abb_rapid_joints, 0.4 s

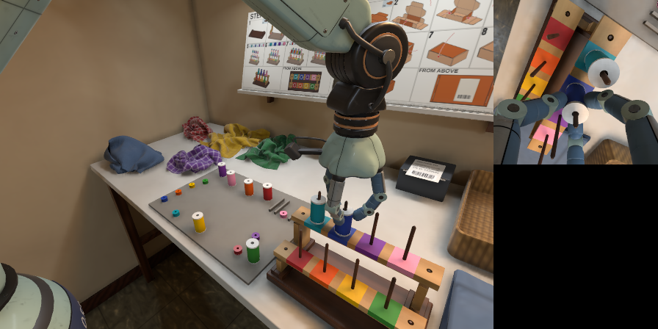R joints 33 34 87 5 52 -35, 458 -305 947, 0 -1 -100, 100 -1 0, 23, tips 0 -19 146, 16 9 146, -18 10 146. Torso joints 274. Base. Camera 108 -431 1228, 62 64 -46, 69 -72 -8
MoveAbsJ [32.9,34.0,86.9,4.9,52.1,-35.3], vmax, fine, tool0;
g_MoveTo 23.0;
Set_thumb [0.0,-19.4,146.2];
Set_index [16.4,9.4,146.4];
Set_middle [-17.6,9.7,146.1];
Set_torso [274.3];
Set_base [0.0,0.0,0.0];

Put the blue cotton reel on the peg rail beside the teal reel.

MoveAbsJ [33.0,32.4,86.3,4.8,54.2,-35.2], vmax, fine, tool0;
g_MoveTo 41.7;
Set_thumb [0.0,-29.7,146.4];
Set_index [25.7,15.3,146.7];
Set_middle [-25.9,14.6,146.4];
